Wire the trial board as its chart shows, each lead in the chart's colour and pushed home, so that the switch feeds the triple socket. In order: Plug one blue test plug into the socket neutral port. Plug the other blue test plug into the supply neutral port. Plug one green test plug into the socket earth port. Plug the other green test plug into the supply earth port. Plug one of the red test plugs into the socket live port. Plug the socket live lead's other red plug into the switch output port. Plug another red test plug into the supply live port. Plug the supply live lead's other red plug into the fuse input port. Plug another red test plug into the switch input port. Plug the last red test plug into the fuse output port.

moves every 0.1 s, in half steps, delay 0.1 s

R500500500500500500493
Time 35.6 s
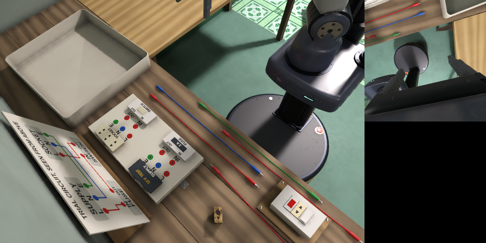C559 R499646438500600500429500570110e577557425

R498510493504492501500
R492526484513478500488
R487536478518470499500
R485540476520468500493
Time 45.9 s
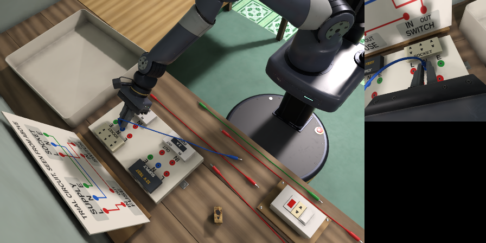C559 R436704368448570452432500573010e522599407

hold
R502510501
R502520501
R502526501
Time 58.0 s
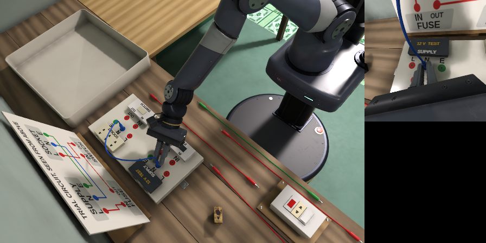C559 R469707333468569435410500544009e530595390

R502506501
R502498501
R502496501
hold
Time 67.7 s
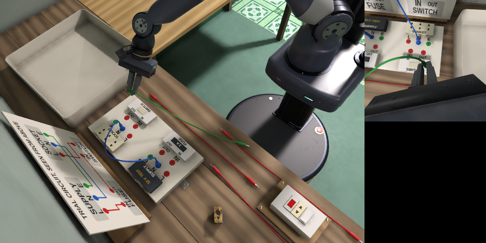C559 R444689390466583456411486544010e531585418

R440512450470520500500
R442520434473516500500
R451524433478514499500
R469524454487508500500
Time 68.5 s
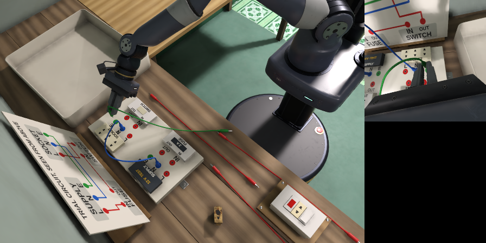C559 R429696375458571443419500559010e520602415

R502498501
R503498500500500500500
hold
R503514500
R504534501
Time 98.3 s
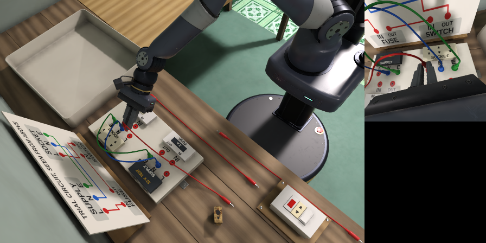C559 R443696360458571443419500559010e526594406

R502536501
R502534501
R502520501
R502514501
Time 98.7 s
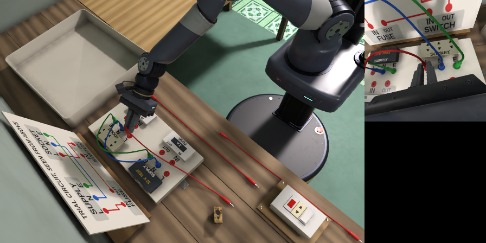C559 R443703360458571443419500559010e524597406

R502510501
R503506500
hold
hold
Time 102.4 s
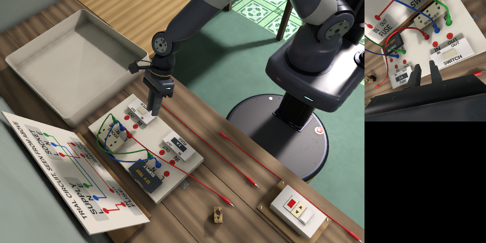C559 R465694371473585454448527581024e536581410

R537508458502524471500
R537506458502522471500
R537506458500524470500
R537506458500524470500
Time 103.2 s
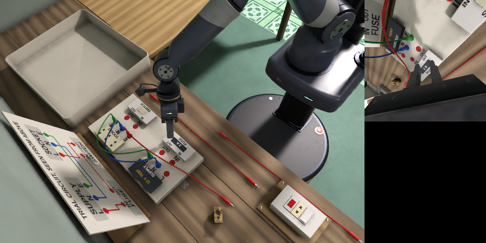C559 R480697353498592461494539592024e537583398

R538504456500524470500
R538502456500522470500
R537504458500522470500
R535504457500524470500
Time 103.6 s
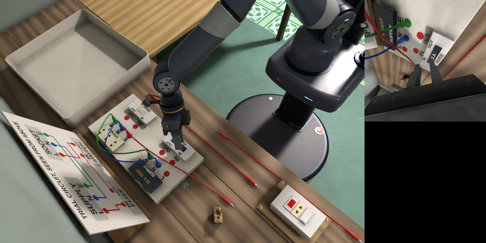C559 R488698343511591460518537591024e537585393

R535504457499524472500
R535504457499522472500
R537502458499522472500
R535502457500522473500
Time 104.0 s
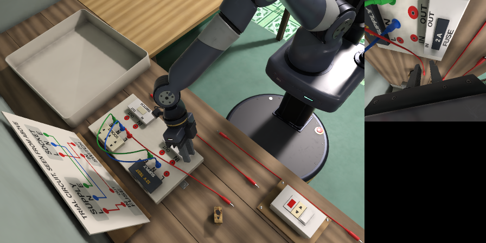C559 R495700333524587457542531585024e536589388

R535502457502522471500
R537502455500524470500
R535502457499524472500
R535502457499524472500
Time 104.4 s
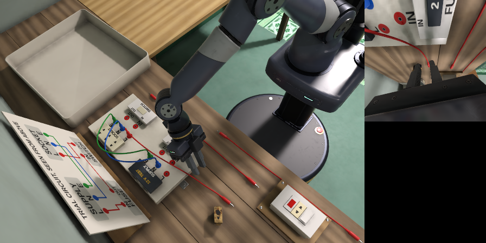C559 R503700323534581453562519576024e535593383

R534502455500522470500
R534502455500522470500
R531502458500522473500
R521500476499514484500
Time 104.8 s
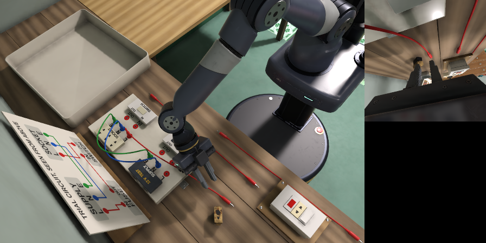C559 R510701313542573447576503565024e535597379

hold
R502498501498500499500
hold
hold
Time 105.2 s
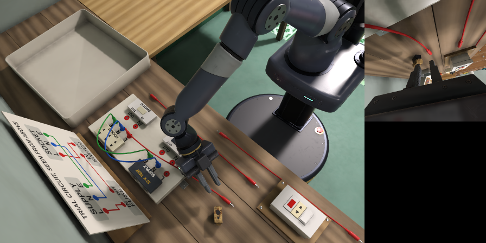C559 R511701311544571444579500562024e535598377

R519516492500490500500
R537534481500480500500
R544542475500476500500
R540540480499478502500
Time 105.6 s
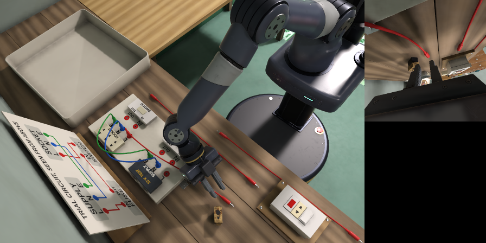C559 R516706308549571449573499569024e535602374

R530534487499484502500
R515524494500492500500
R506520499
R502516501
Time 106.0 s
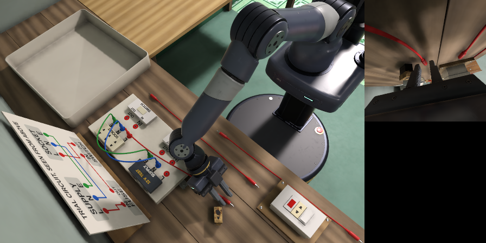C559 R521713305554571454565500576024e535608369

R502508501
hold
hold
R502502501500500500477
hold
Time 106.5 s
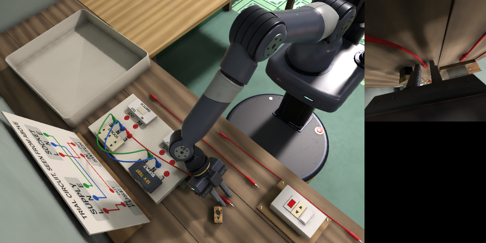C559 R522715305554571454565500576024e534610369

hold
hold
hold
hold
hold
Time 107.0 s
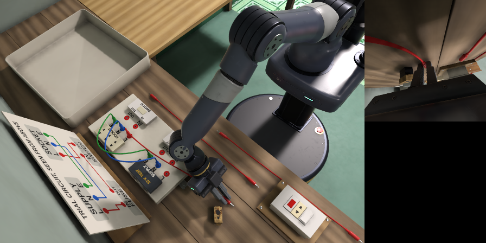C559 R521715305554570454565500576010e534610369

hold
R497472508499498504500
R491442516500494510500
R477426533500488520500
R468434549501482526500
R461442555498478529500
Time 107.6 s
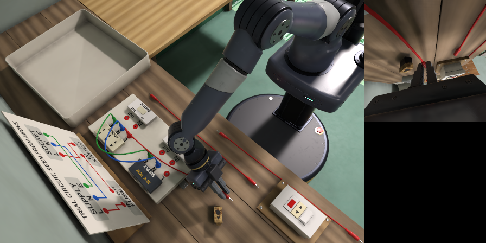C559 R519705309550575456562505579010e537601372

R458452556500478530500
R455466559500480530500
R456476562499480532500
R456488562499480532500
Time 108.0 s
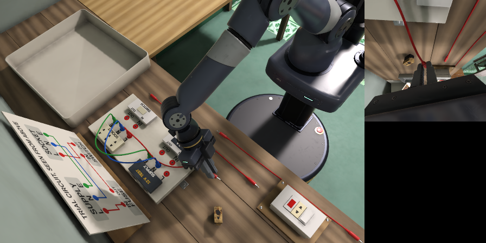C559 R510695321539584463546518587010e540590380

R454494561500478533500
R451498561502480531500
R451496561499480532500
R453496562499480532500
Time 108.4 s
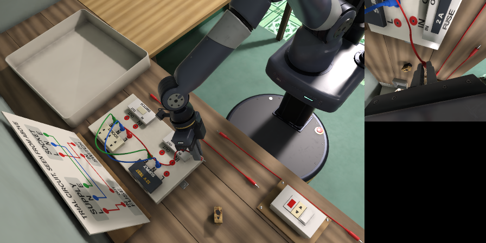C559 R500693334523591467527527593010e541584387

R454494561500480530500
R453496562500478530500
R451496561499478532500
R453494559499480532500
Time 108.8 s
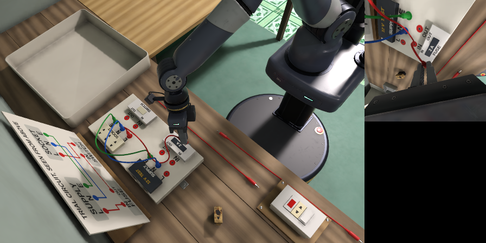C559 R489693347507595469505531595009e542580394

R453492559500480533500
R453494559500480533500
R453494559500480530500
R453492559499480532500
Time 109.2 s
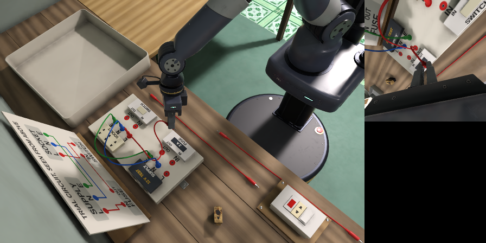C559 R479692360490594468483530594009e542577400

R453492559499480532500
R454494558500480530500
R453492559499480532500
R454492558499480532500
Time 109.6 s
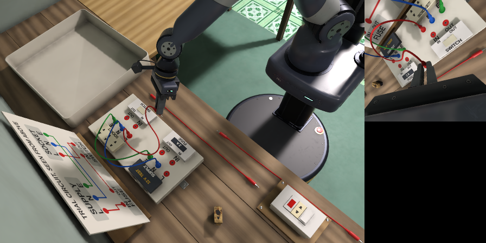C559 R468690373474590464462524589009e541576408

R455492556499480532500
R452492554500480533500
R449494547500480533500
R438504519500480530500
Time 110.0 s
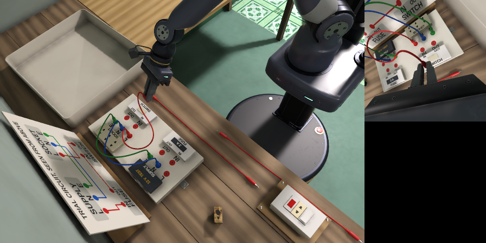C559 R458689385460582459445514582009e538578415

R431516485499482524500
R433522457499486522500
R441524445500490517500
R463522462500494510500
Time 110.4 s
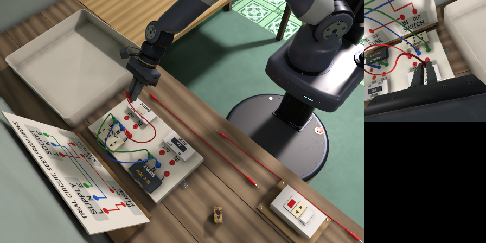C559 R444692384451573452433503574009e530586416

R486518485
R500508497
hold
hold
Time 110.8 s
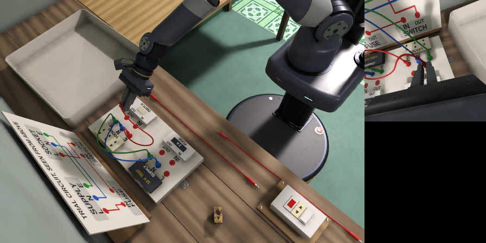C559 R439696379449571451431500572009e526592414

hold
R502518501
R502538501
R500536500
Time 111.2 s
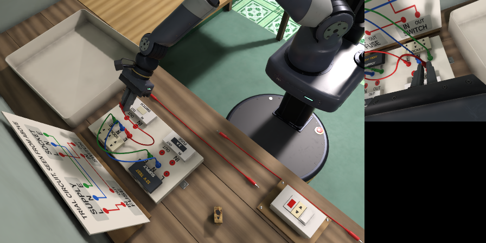C559 R439698379449571451431500572009e525593414

R501520498
R503514500
R502514501
R502508501
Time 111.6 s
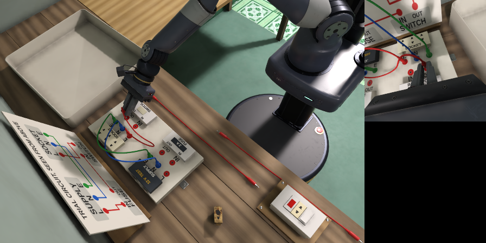C559 R439704378449571451431500572009e523597413

hold
hold
R502510501
R502520501
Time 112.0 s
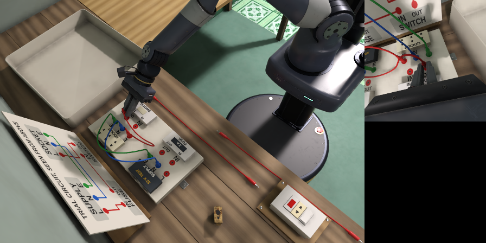C559 R439704379449571451431500572009e522597413

R502526501
R502526501
R502526501
hold
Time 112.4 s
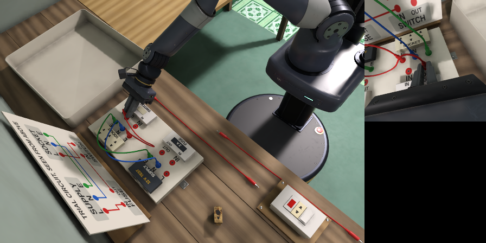C559 R439707379448570450431500572010e521599413

hold
R503506500
R503498500
R503494500
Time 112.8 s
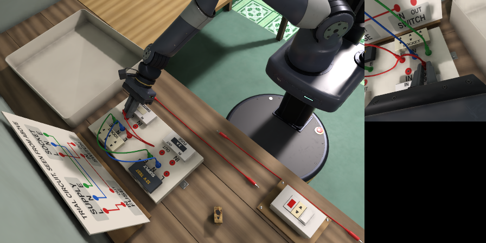C559 R439707379448570451431500572009e521599413

hold
hold
R502496501
R502498501500500500514
hold
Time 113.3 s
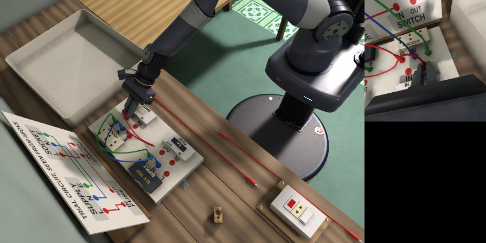C559 R439707378449571451431500572009e522599413

hold
hold
hold
hold
R526470525498500499500
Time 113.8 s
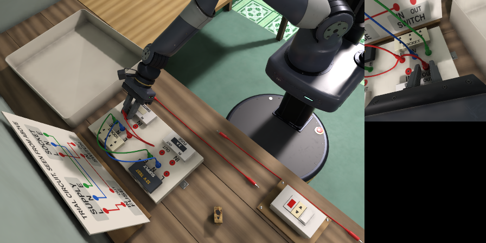C559 R439707378449571451431500572023e522599413

R551442549498502496500
R566434562500510487500
R570450560500516477500
R569468542500520473500
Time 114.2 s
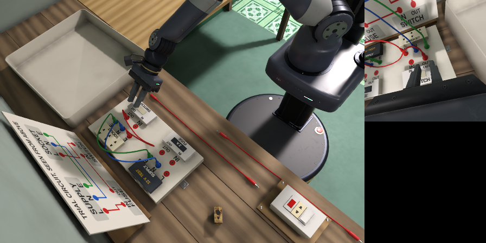C559 R447698387451573453433503575023e529588418

R567482518500522470500
R562494487500522467500
R555504467500520467500
R553510457500520467500
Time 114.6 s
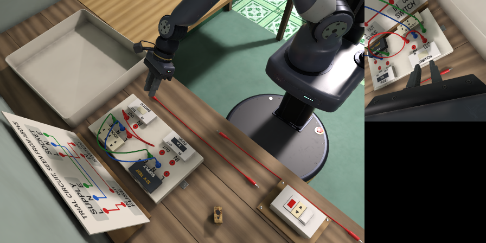C559 R461693391460582459448517584023e538578418

R553508453500522470500
R552508454500522470500
R555508454498522469500
R554508455498522469500
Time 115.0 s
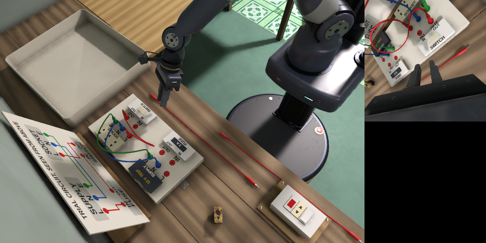C559 R472695381474590464467527591023e541576411

R554506455498522469500
R552506454500520470500
R552506454500520470500
R553506453498522469500
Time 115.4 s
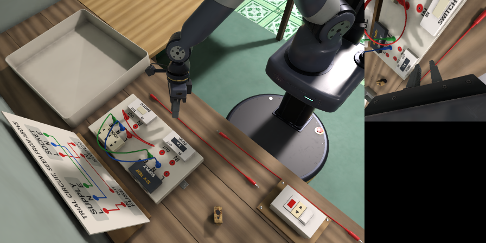C559 R484697371489594467489532594023e542576406

R552506454498522469500
R553506453498522469500
R553506453497522470500
R552504454497520470500
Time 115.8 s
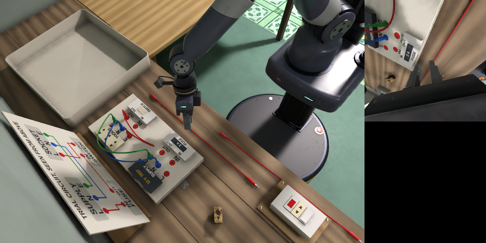C559 R495698361506594467512533594023e542577400

R553504453498520469500
R553504453498522469500
R553504453500522470500
R553502453500520470500
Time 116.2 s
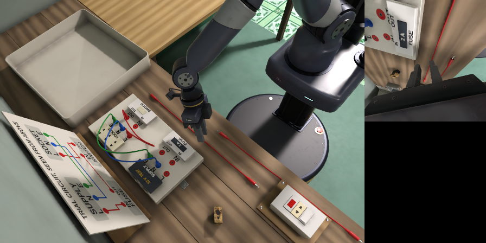C559 R506700350521591464534528590023e542580394

R553502453498520469500
R552502451497522470500
R551502453497522470500
R552502454498522469500
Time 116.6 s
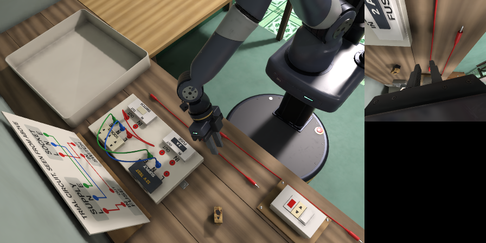C559 R517700339534584459553519582023e542583389

R551502453498522469500
R552502451497520470500
R547502455498520473500
R530500473499512482500
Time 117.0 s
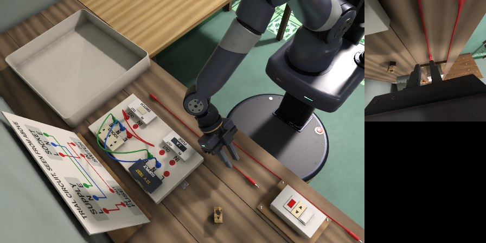C559 R528701329545575452569505572023e541586383

hold
R500498500
hold
R504502501
